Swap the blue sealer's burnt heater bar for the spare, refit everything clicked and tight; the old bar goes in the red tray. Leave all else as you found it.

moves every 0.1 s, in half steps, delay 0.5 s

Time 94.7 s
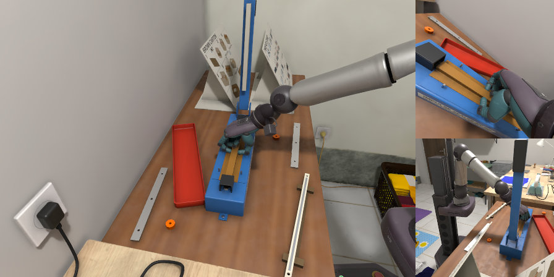C536 R517634412492600502403492523008t518530606i518563608m506544574r490541566l479539559e617541372

Ri502491496m500500497r500500497l500500498
hold
R502498498m500500497r500501497l500500498
R502492498
R502484498m500500497r500501498l500501498
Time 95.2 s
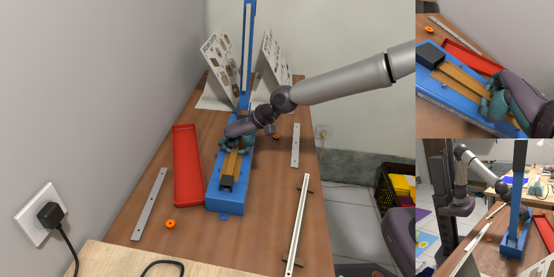C536 R517634412492600502403492523007t518531606i518562608m506544569r490540562l479540555e617541372

R502474500
R502466500t500508496m500501498r500501498
R502460500
R502464498r499501499l500501499
R502474498
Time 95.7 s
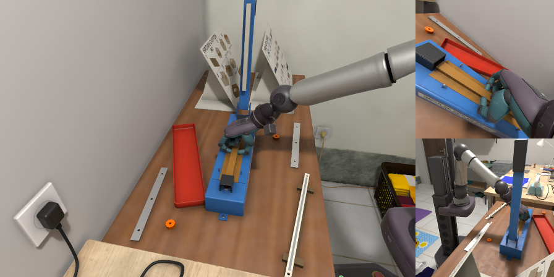C536 R517633412493600502403492523007t518531607i519562608m506544565r490541558l479540553e617541372

hold
hold
hold
Rr500501500l501499502
hold
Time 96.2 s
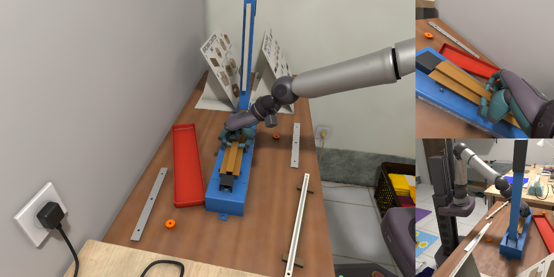C536 R517627412493600502403492523007t518531607i519562608m506545563r490542556l478541551e619540370

hold
Rl501499501
hold
Rl501499501
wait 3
R509482498
R519466495
R549462487
R581474478502502500500
R607500471
R614526466502502500500
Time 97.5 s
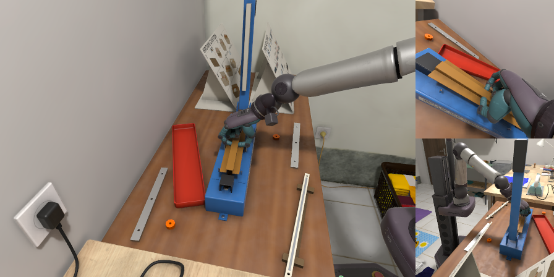C536 R517626412493600502403492523007t518531607i519562608m506545563r490543557l479540553e619540369

R609554469502502498500
R596574473502502498500
R575588481502502498500
R553592487
R532588492500502498500
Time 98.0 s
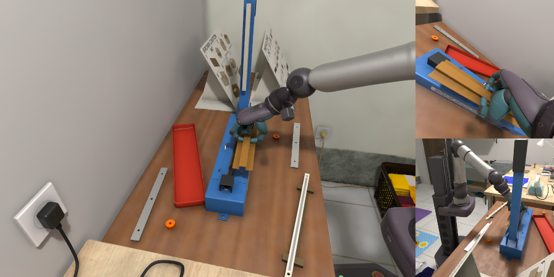C536 R528621409492600503403492523007t518531607i519562608m506545563r490543557l479540553e627536361

R517576495
R509560498
R504544499
R502526498
hold
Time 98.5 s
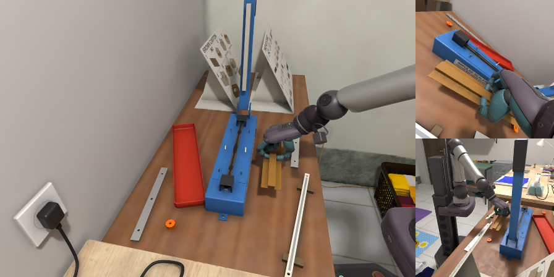C536 R546636404492600504403492525007t518531607i519562608m506545563r490543557l479540553e633534355

hold
hold
hold
R500500500
Rt500504498i500495498l500499500
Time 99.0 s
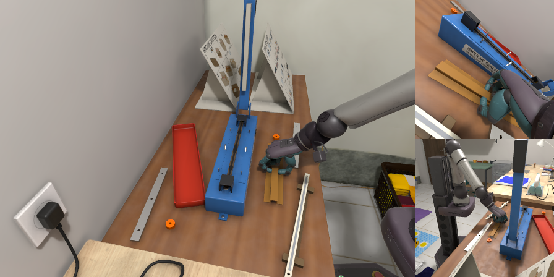C536 R548648403493600504403492525007t518531607i519562608m506545563r490543557l479540553e633537365

Rt500501500i500499500l500500501
Rt500498500i500502500l500501500
Rt500495502i500504500l500501500
Rt500496500
Rt500497500
Rt500497500i500501500
hold
Rt500498500
Rt500498500
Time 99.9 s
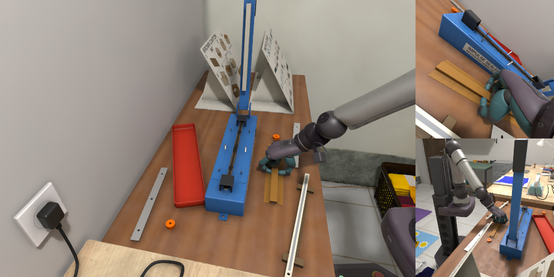C536 R548649403493600505403492525010t517529607i518564608m506545563r490543556l478540553e633537366

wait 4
R500502502t500500501
hold
hold
Rt499500501
hold
Rt499500501
hold
R500492502502500500500
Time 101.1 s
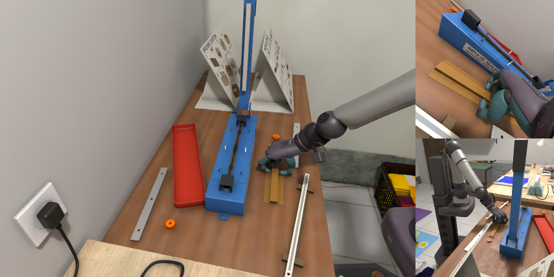C536 R548649403493600504403493525015t518526606i518566608m506545563r490543556l478540553e633537366

R500472502
R497444504506500499500
R497416506511500498500t501501500i500501500m500499505r500498503l501500502
R494402513515500495500i499501499m500498507r500499503
R489398524515500495500i499500499m500499509r500498507l501498503
R485406536515500495500m500500506r500500504l501498503
R482420543515500495500m500501504r500500504l501499503
R485442538511500496500m500500502r500500502
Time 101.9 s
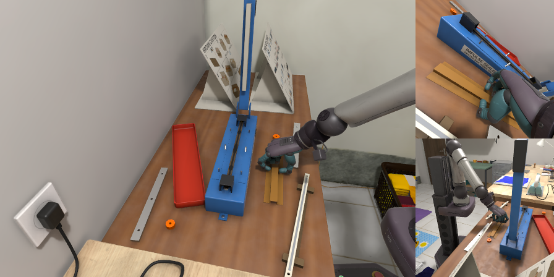C536 R548645404494600506403492525015t517526607i518566608m506545563r490543556l478540553e633536361

R490468523507500497500r500500502
Rm500500501r500500502l500500501
R500496502r500500502
Rr500499501l500501501
Rr500499501
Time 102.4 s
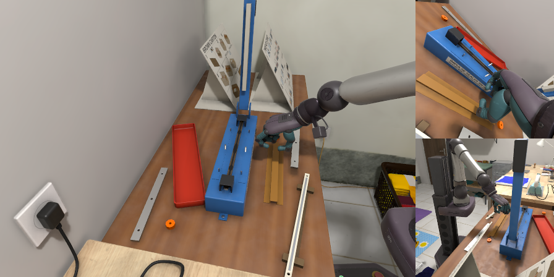C536 R546626409497599516403493524013t518527607i517567608m506543573r490541563l479538557e634534348

hold
Rt500498504i500504506m500500505
Rt500488513i498516515m499502520
Rt501474517i502529517m498523542
Rt498467512i505531510m500555545
Rt499472504i507519503m501555530
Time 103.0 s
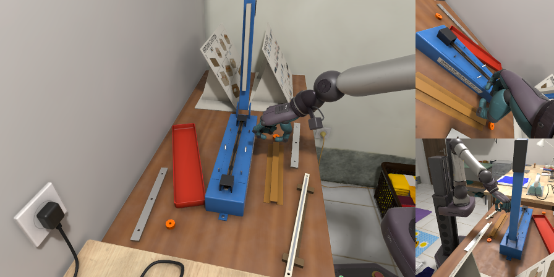C536 R544622412498598519403494524013t518527607i517567608m506543574r490540566l479539559e634534348

Rt497485499i505509499m502542509
Rt498494499i503504499m501518500
hold
Rm500503500
R499500504t500505501i500495500m500493500
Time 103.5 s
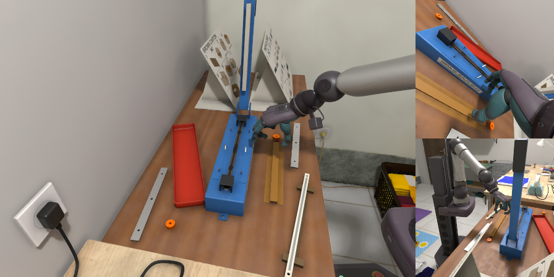C536 R544622412498598519403494524075t517498625i520599626m505577623r490540566l479539559e634534348

R493498517504500499500t500512501i500488501m500488500
R485492538507500497500t500515501m500488500
R474484562511498496500t500513500m500488500
R466480583515498495500t500512500i500494499m500488500
R459480598520498493500t500513500i500491499m500488500
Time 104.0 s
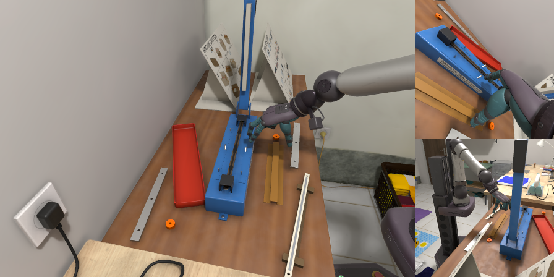C536 R544622412498598519403494524096t515488623i524605625m506606625r490540566l479539559e634534348

R454482607521500494500t500512500i500490500m500488500
R453488609521500494500t500504500i500489500m500495500
R454496605520500493500t500502500i500495500m500495500
R458502596517500495500t500502500i500495500
R462506583517500497500t500504500i500498500m500497500e457528557
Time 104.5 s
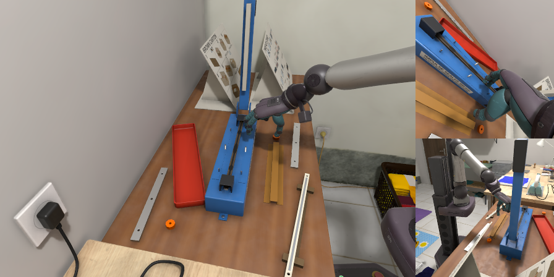C536 R540619423501597525403495523066t515508624i523590626m506586625r490540566l479539559e630535354

R470512564513500498500t501521496i499490498m500490497r500500498l500500498
R479514545t500507499i500496499m500496499r500500499l501500500
R489512524t500497500i500501500m500502500r500500501l500500501
Rm500506502r500500501
hold
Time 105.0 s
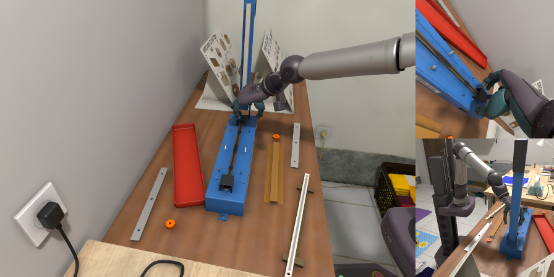C536 R530618445505592538402497522046t515516624i523578625m506577625r490540566l479539559e620539368

hold
hold
hold
R502496498
R504496499
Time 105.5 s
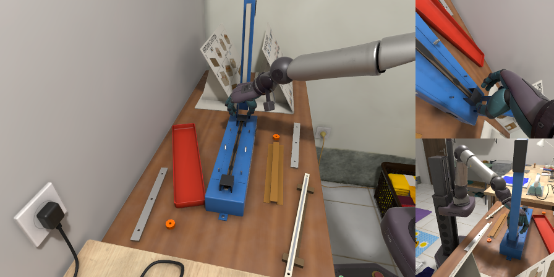C536 R527620453506591542402496522041t515520624i523576625m506575625r490540566l478539560e615543375

hold
hold
R502498498
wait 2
R502512498
R502524498
R502536498
R502538498
R502532498
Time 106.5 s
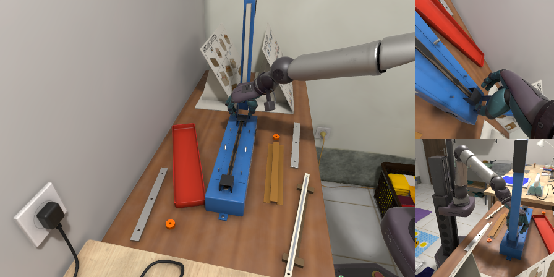C536 R527620453506591542402496522043t515518624i523576625m506576625r490540566l478539560e615543375

R500520498
R500508498
hold
R502500498
hold
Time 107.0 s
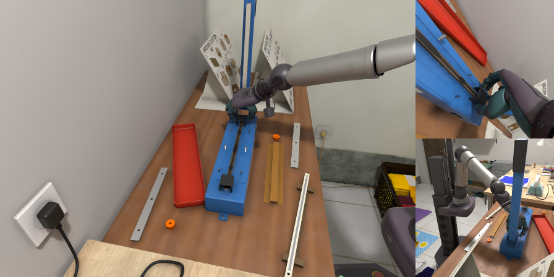C536 R527626453506591542402496522043t515518624i523576625m506576625r490540566l478539560e614544376

hold
Rt500505500i500495500m500495500
hold
Rm500495500
Rt500504500i500496500m500494500
Rt500499500i500496500m500495500
Ri500496500m500499499
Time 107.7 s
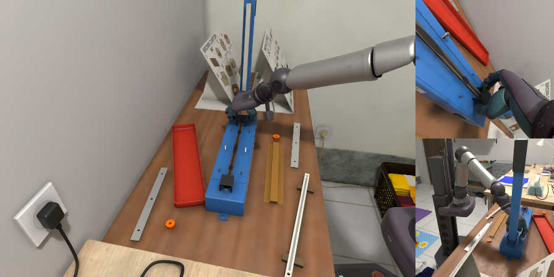C536 R527628453506591542402496522043t515518624i523576625m506576625r490540566l478539560e613544377

Rt500506499i500498499m500496498l501500499
Rt502522495i499491498m500489496r500500498l501500498
Rt503535488i498484495m499483493r500500497l501500497
Rt504537485i498481494m499481492r500500497
Rt504537485i498481494m499480492r500500497l500500497
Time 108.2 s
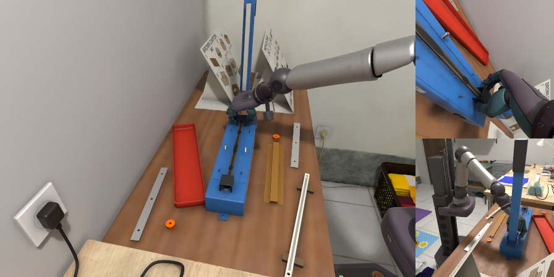C536 R527628453506591542402496522033t515522624i523570625m506569626r490540566l478539560e613544377

Rr500500497
Rr500500497l500500498
Rr500500497l501501498
hold
Ri498481494r500501497l500501498
hold
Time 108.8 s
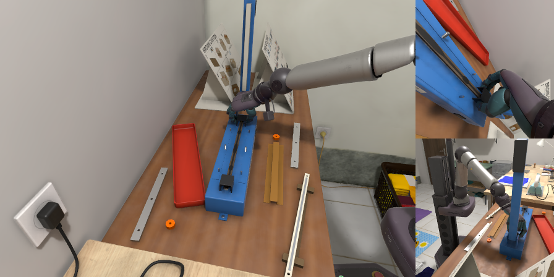C536 R527628453506591542402496522028t515525624i523568625m506568625r490540563l479539557e613544377

R502494498
R502490498r500501498l500501498
R502486498500498500500
R502480498
R502476498r499502499
R503476496
R502480498
R500478500
